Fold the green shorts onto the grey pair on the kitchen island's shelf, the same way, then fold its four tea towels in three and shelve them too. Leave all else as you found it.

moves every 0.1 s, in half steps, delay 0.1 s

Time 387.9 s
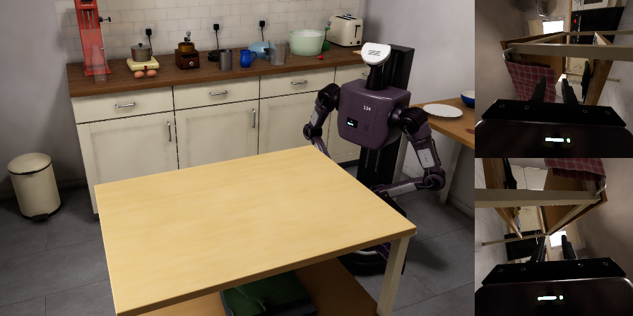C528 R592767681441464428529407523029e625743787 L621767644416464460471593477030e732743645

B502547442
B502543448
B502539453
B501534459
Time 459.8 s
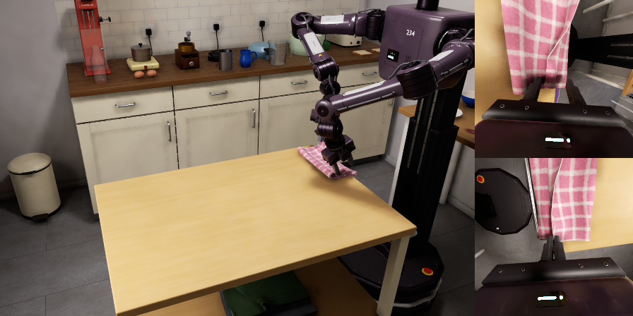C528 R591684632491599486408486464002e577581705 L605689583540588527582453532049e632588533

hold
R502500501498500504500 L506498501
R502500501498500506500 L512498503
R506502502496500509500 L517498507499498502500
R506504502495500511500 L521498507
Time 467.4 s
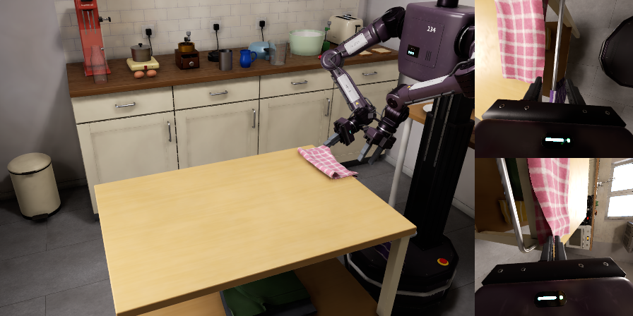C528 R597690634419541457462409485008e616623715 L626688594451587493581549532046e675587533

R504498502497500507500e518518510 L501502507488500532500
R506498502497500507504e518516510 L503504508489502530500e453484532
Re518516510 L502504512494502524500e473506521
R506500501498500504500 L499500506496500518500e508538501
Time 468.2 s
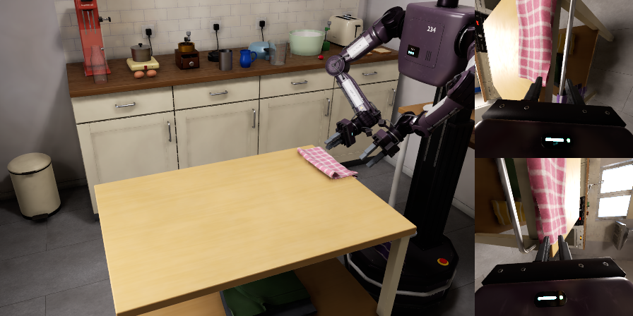C528 R598690635417534456469406488016e623630719 L626689596427567485563574525046e676603537

R510498502496498509500e534522517 L498502499491500525500e503580543
R511500505495500511504e539526517 L497502512493500525500e538592534
R511500505496500509500e534522513 L498500510494500524500e598598515
R513498501496498509500e526516509 L500500496492500523500e616580505
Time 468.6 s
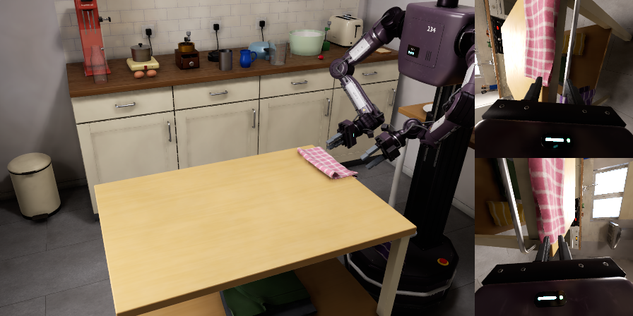C528 R600690636415527455475404490020e631635723 L626690597418554482551584520046e686622543

R513498501496498509503e527516508 L500500489490500522500e584554513
R512500503496500509500e532518507 L497502497491500526500e564546523
R512502503495500511504e539520506 L495504502489500530500e564548534
R516504503494498515500e544524504 L497504503488500532500e561546540
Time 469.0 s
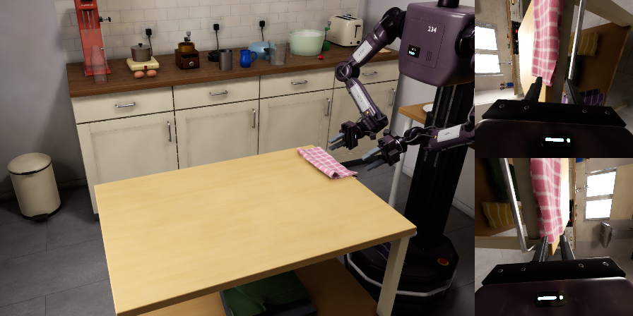C528 R602690636414520454481402493027e638639724 L626691596410539479537592514046e703634548

R518504504493498517507e546524498 L497504501488502532500e555542544
R516506503492500518500e551526494 L497506501488502532500e547538547
R516508498491498520507e556526487 L497506501488500532500e540536554
R516510498492498523500e557526484 L496506500488500532500e535534561
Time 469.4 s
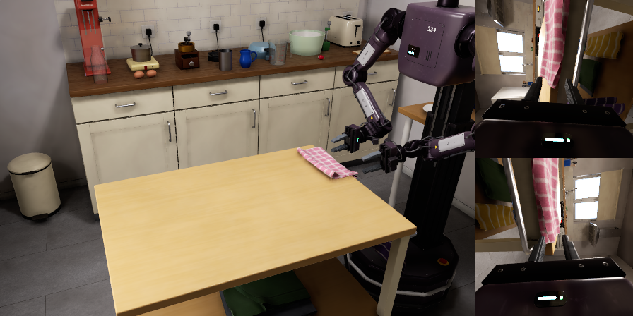C528 R605692636413504452497400499041e649644723 L625693596403511477510599504046e713643558

R515510500493498521504e558524477 L496506500488500532500e530532566
R513510499493500517500e550520476 L497506501491500526500e521526562
R509506500494500513500e538514477 L499504502492500518500e513518549
R506504501497500507500e521508487 L502502501495500511500
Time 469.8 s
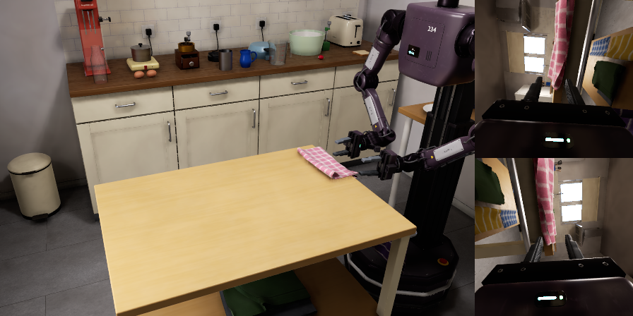C528 R608694636413491451509400503045e660649718 L624694596403491477492600497046e718648571

Re509502495
hold
hold
R496500500501500498500 L496500494502498496500
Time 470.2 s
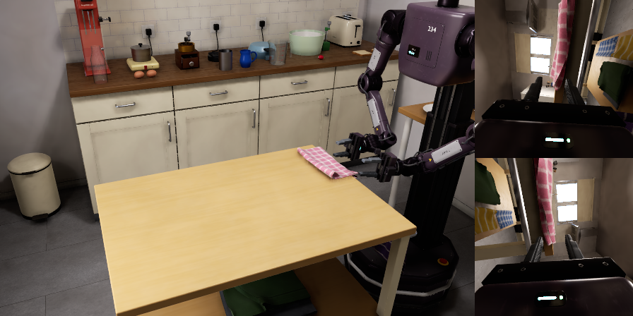C528 R608694636413488451511401504045e662649718 L624694596403488477489599496046e718649573

R487500499503502493500e498496514 L490502487503498493500e512496488
R477502499506504487500e499494523 L485504480503496488500e519494482
R471504501505504485500e500494524 L481504479505496485500e520492480
R469502497503502488500e502496516 L475502478506496487500e515494487
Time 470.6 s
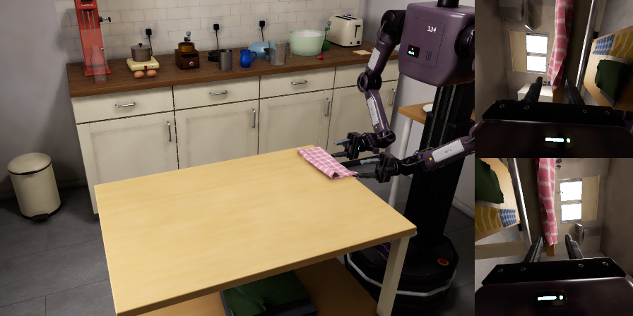C528 R604695635412496453504400501045e661648722 L621695593403495474496600498046e722647570

R467500495503502493500e504498506 L473500482504496491500e508498497
R469500491502502494500 L471498485502498494500
R472498490502502496500 L471498487502498496500
R476498490501502498500 L476500490
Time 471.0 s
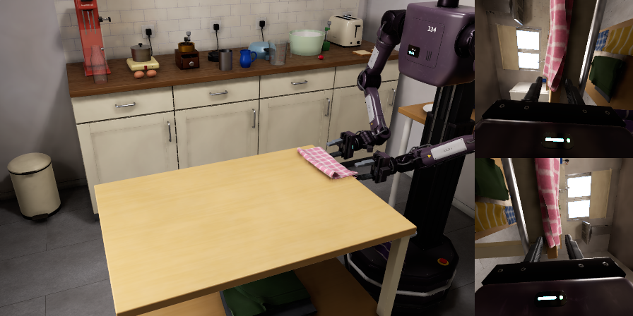C528 R596695634411502455498400499045e661648722 L614695588404502472502600501046e721647569

R483500493501502498500 L483500495501500498500
R493498497
hold
hold
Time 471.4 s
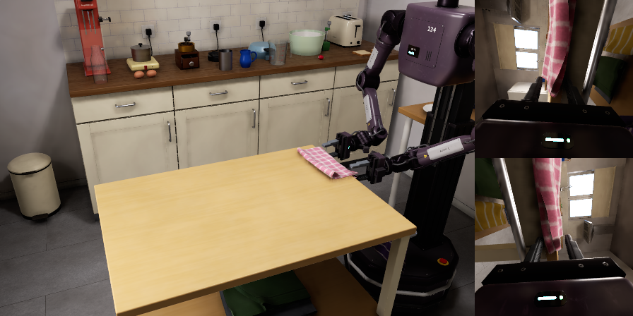C528 R594695632411503455497400499045e660648721 L611696588404503472503600501046e720647569

hold
R501498503501500498493 L500498500500500500492
R499496502501500498484 L500496500500500500483
L500494500
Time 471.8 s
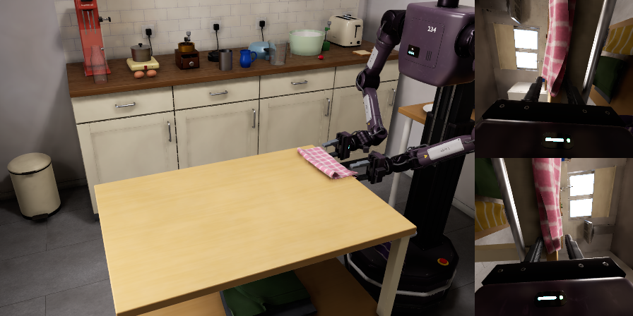C528 R594695633411504455496400499045e660648722 L611695587404503472503600501041e720647568

R500494500500500500475 L500492500500500500479
R502492501
R502492501500500500480 L502494501500500500490
L502494501
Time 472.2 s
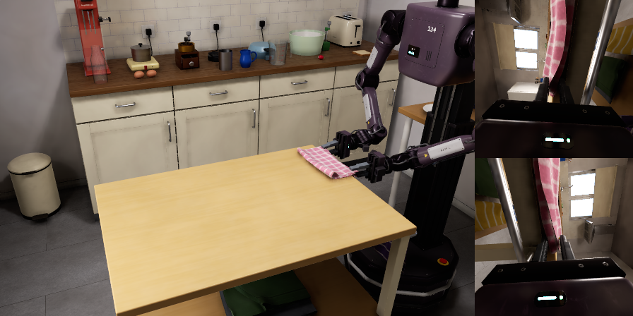C528 R593694633411504455496400499013e659647722 L611694587404504472504600501013e720647568

R499496502 L502494501
hold
hold
R502498501500500500496 L500498500500500500497
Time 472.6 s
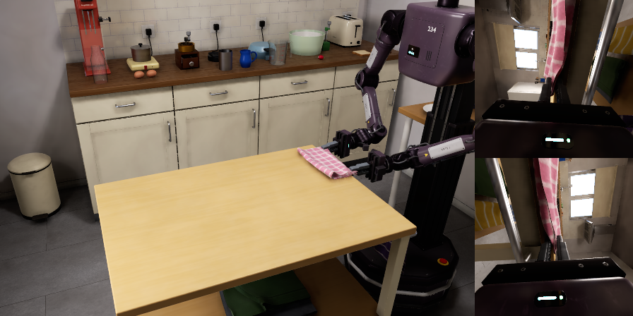C528 R593694633411504455496400498011e659647723 L611694587404504472504600501010e721647567

hold
R502498501499500502497 L502498501500500500497
L502498501
L500498500500500500503
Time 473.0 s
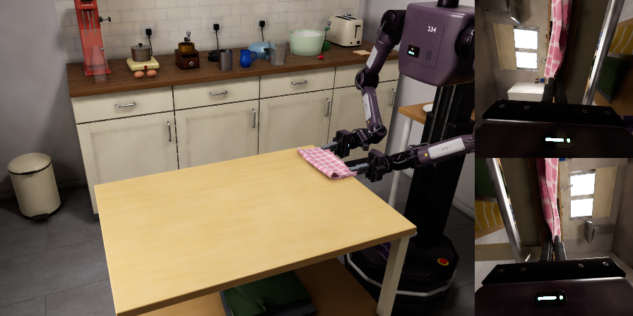C528 R593694633411503455497400499003e659647723 L611693587404504472504600501003e721647567

R502498501
L502498501499500502495
hold
hold
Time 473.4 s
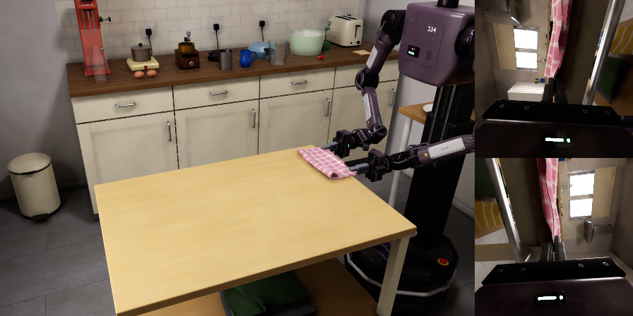C528 R593693633411503455497400499003e659647723 L611693587404503472503600501003e721647567

hold
hold
hold
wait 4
R504482502501500498500 L506484502501500498500
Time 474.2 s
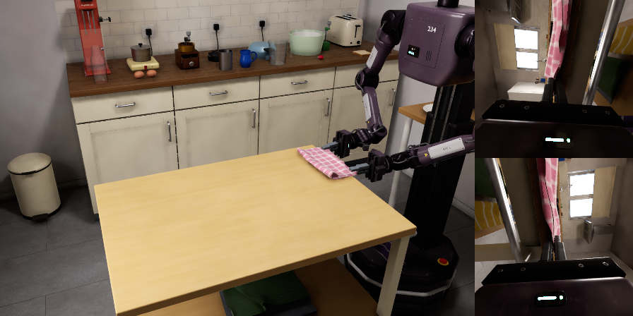C528 R593693633411503455497400499003e659647723 L611693587404503472503600501003e721647567

R509464504502500496500 L509466504502500496500
R515448506502500496500 L515448505502500496500
R521434507502500496500 L521434507502498496500
R526430509500500496500 L526430509502498496500
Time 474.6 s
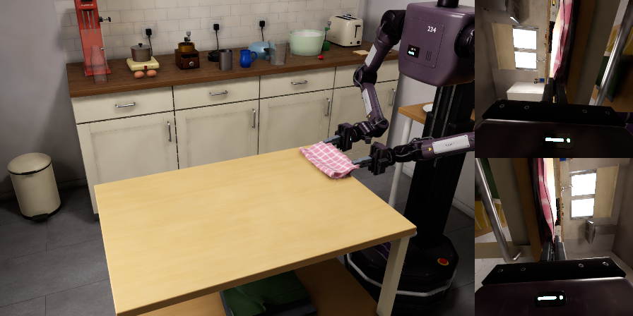C528 R596683634411507455493400497003e658644730 L614683588404507471507600503003e725643561

R529430513500500496500 L529430513502500496500
R533432514502500496500 L533432514502500496500
R537436514502500496500 L539438515502500496500
R543440517502500496500e527488529 L543440517502500496500e540486493
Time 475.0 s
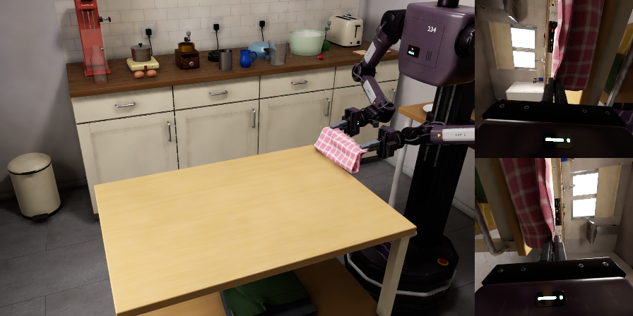C528 R603668637411511455489401496003e659640738 L621668591405511471511599504003e731639556

R547444518e540490528 L545444517502500496500e550488506
R541456516501500498500e541492522 L539456515501500498500e545492511
R528470512e529494515 L530470511501500498500e529494508
R513484506 L515484506
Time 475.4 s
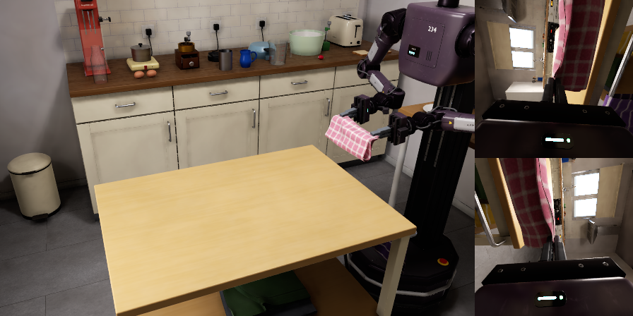C528 R612658640412514455487401495003e667638743 L630658595405514472513599505003e740637558

hold
hold
hold
hold
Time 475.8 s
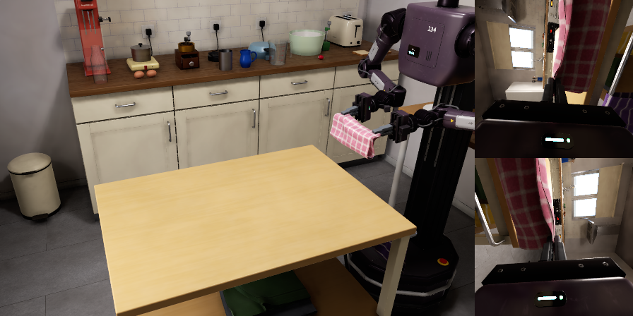C528 R611658640412514455487401495003e667638743 L630658595405514472513599505003e740637558

hold
hold
hold
hold
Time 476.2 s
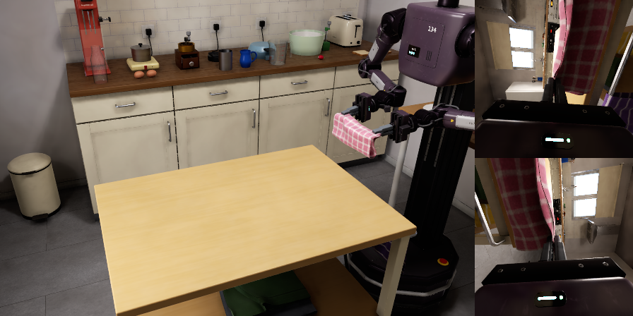C528 R612658640412514455487401495003e667638743 L630658595405514472513599505003e740637558

hold
hold
hold
hold
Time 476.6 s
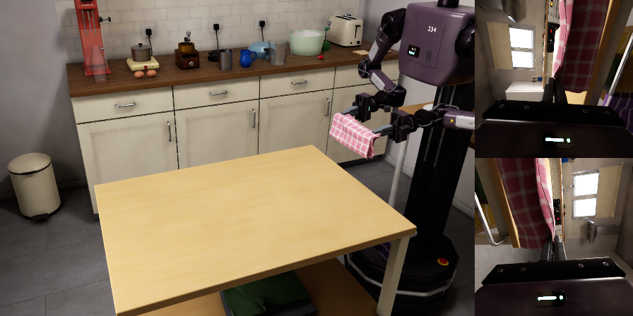C528 R612658640412514455487401495003e667638743 L630658595405514472513599505003e740637558

hold
hold
hold
hold
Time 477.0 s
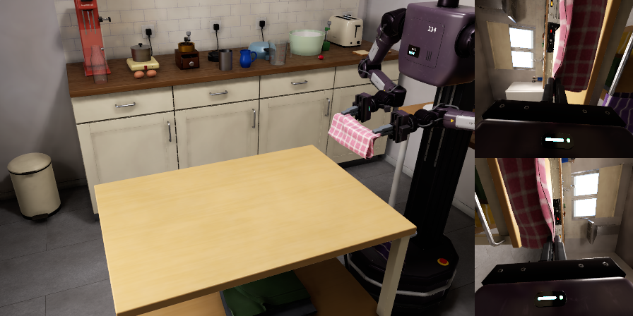C528 R612658640412514455487401495003e667638743 L630658595405514472513599505003e740637558

hold
hold
hold
hold
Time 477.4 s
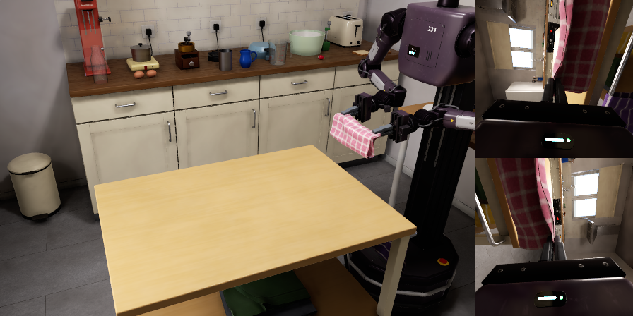C528 R612658640412514455487401495003e667638743 L630658595405514472513599505003e740637558

hold
hold
hold
hold
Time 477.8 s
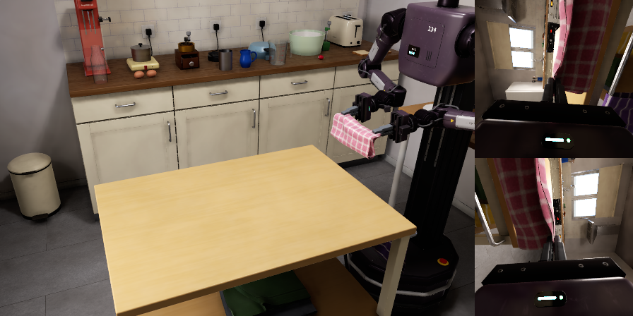C528 R612658640412514455487401495003e667638743 L630658595405514472513599505003e740637558

hold
hold
hold
B500495500
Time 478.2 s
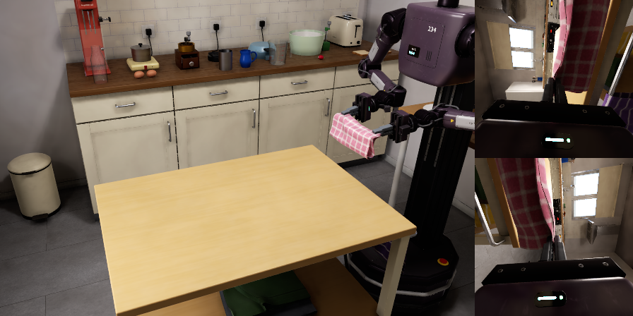C528 R612658640412514455487401495003e667638743 L630658595405514472513599505003e740637558

B500483500
B500469500
B501457500
B501450500
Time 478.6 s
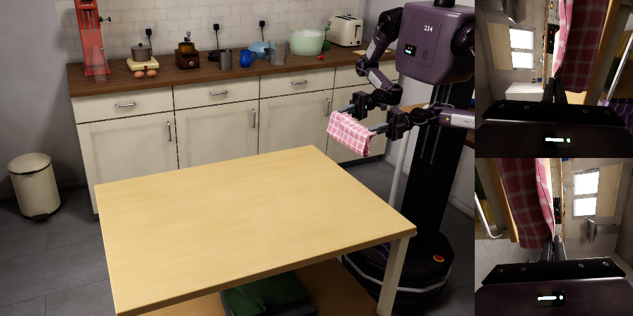C528 R607658651411514456487401495003e662638755 L625658605405514472513599506003e735637569

B501447500
B501449500
B501455500
B501466500
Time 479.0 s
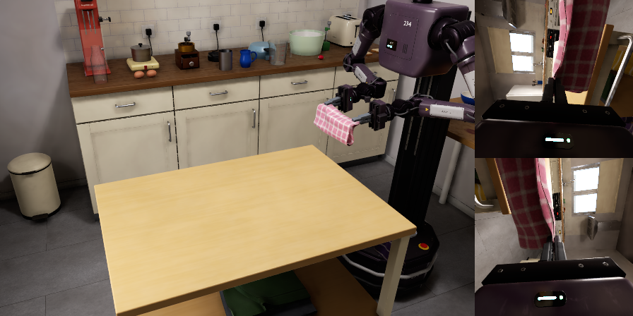C528 R598658673412514455487401495003e654638775 L616658627405514472513599505003e727637589

B500479500
hold
B500497504
B500493511
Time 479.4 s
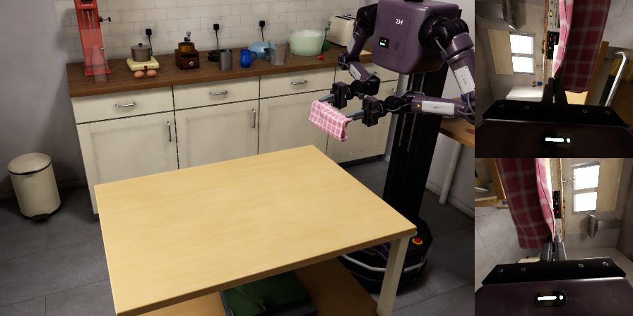C528 R596658677412514455487401495003e651639780 L615658631405514471513599506003e725637595

B500486518
B501480524
B501474530
B501469537
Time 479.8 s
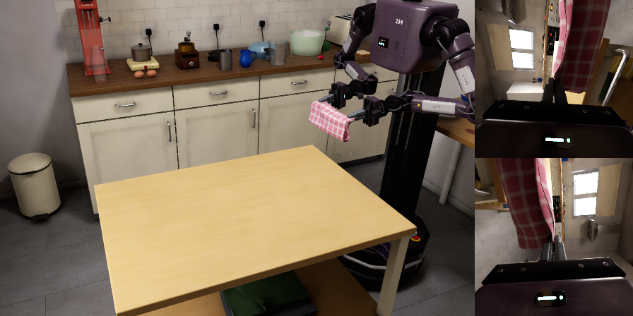C528 R594658677415514449488401494003e641638784 L616658634408514465513599506003e728637605

B501465543
R503498499501500498500 B502461549
B502457554
B503452559
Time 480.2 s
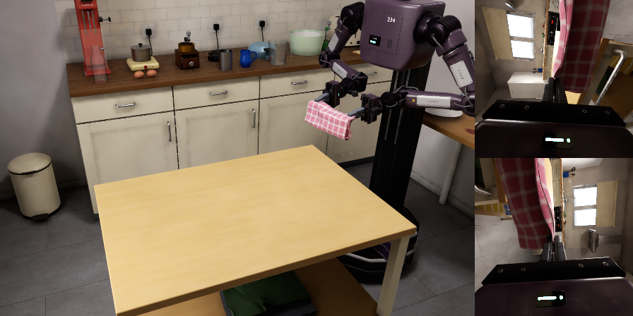C528 R590658678425515435488401491003e621638791 L618658638415514450511599509003e734637626

B503448563
B503445567
B504443571
B504440575
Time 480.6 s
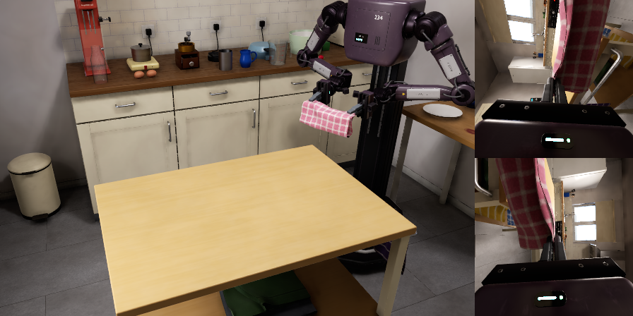C528 R584658678438514423490401490003e591638795 L619658645426514435510599510003e735637657

B504438577
R499500502 B505436579
B505434581
B505433583
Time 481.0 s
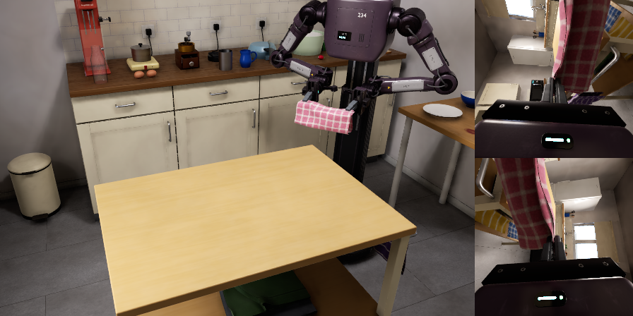C528 R577658676459514410493401488003e555638791 L619658652444514419507599512003e728637693

B505433583
B505433583
B505434582
B505434581
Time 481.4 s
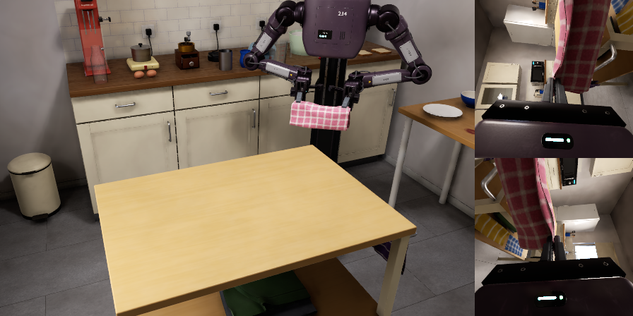C528 R570658673483514402496401486003e520638778 L617658661466514407504599514003e712637727

B505435580
B505438577
B505440575
B504442572
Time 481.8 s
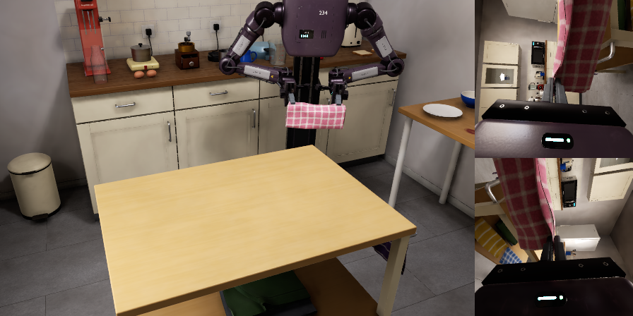C528 R564658668507514401499401486003e490638758 L613658667489514402500599514003e690637754

B503445568
B503448564
B503452560
B502456555
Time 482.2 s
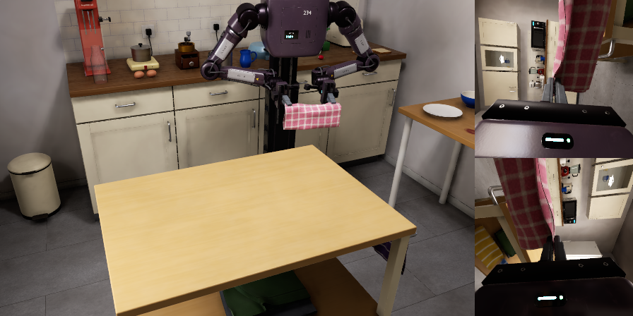C528 R560658663527514405502401486003e470638737 L608658672509514401498599514003e666637773

B502460549
B501465543
B501470537
B501474532
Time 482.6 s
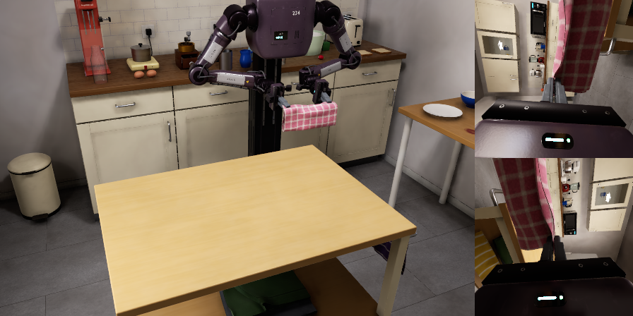C528 R559658659540514409504401486003e459638720 L605658674523514404496599514003e649637783

B501479526
B500485519
B500491511
B500496505
